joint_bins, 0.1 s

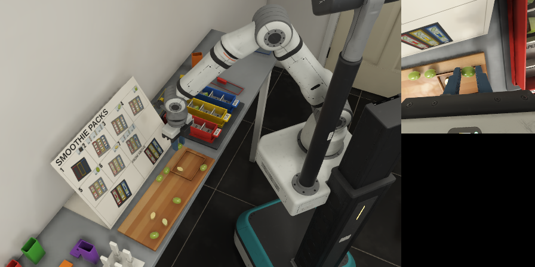R joints -69 31 108 0 41 38, 243 476 917, 0 0 -100, 51 -86 0, 27. Torso joints 505. Base. Camera -616 748 2003, 61 -25 -75, -38 -92 0

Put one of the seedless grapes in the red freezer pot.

131 124 131 128 129 150 59 128 128 128 128
